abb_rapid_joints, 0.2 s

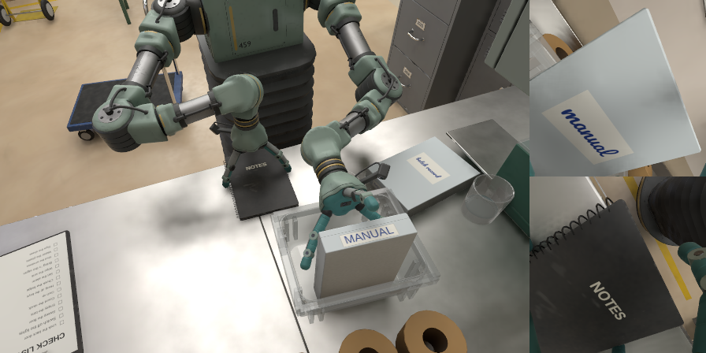R joints 78 34 -83 126 -139 119 114, 385 -119 4, 2 0 -100, -46 89 -1, 142, tips 0 -95 138, 66 38 147, -83 49 137. L joints 67 7 -69 74 1 -67 -85, 778 -17 164, 99 -8 -6, 6 1 100, 142, tips 0 109 127, 96 -55 129, -96 -55 129. Torso joints 358. Camera 1025 -229 717, -63 14 -76, 29 95 -7
T_ROB_R: MoveAbsJ [77.8,33.8,-82.9,126.3,-139.4,118.7,113.9], vmax, fine, tool0;
T_ROB_R: g_MoveTo 142.1;
T_ROB_R: Set_thumb [0.0,-95.3,138.4];
T_ROB_R: Set_index [66.2,38.1,147.0];
T_ROB_R: Set_middle [-83.5,49.5,136.9];
T_ROB_L: MoveAbsJ [66.6,6.6,-68.6,74.1,0.8,-67.2,-84.6], vmax, fine, tool0;
T_ROB_L: g_MoveTo 142.1;
T_ROB_L: Set_thumb [0.0,108.8,127.3];
T_ROB_L: Set_index [95.9,-55.2,128.6];
T_ROB_L: Set_middle [-95.8,-55.2,128.5];
Set_torso [358.4];

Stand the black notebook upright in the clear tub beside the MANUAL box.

T_ROB_R: MoveAbsJ [77.4,29.8,-83.1,124.7,-139.6,119.4,115.6], vmax, fine, tool0;
T_ROB_R: Set_thumb [-1.0,-84.5,143.8];
T_ROB_R: Set_index [65.6,37.8,147.1];
T_ROB_R: Set_middle [-72.8,39.1,143.9];
T_ROB_L: Set_thumb [0.0,109.0,127.1];
T_ROB_L: Set_index [96.3,-54.8,128.0];
T_ROB_L: Set_middle [-95.7,-55.3,128.6];
